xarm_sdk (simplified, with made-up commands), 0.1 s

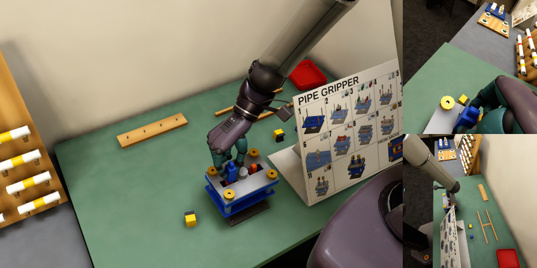R 409 69 147, -24 6 -97, 20 98 1, 6, tips 16 32 124, 15 62 125, 7 45 63, -10 43 56, -22 41 51. Camera 65 433 807, 53 -43 -73, -63 -78 0
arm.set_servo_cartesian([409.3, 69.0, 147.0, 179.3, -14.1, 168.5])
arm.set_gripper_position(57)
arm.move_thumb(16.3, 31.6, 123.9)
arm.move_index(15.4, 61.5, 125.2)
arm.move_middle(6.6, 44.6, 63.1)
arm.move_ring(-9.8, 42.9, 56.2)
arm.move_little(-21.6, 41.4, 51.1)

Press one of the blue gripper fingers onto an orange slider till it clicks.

arm.set_servo_cartesian([409.1, 68.6, 139.5, 179.4, -14.1, 168.5])
arm.set_gripper_position(0)
arm.move_thumb(19.0, 53.4, 116.0)
arm.move_index(19.2, 41.0, 116.7)
arm.move_middle(6.6, 44.6, 63.0)
arm.move_ring(-10.0, 42.8, 55.9)
arm.move_little(-20.9, 40.5, 51.7)
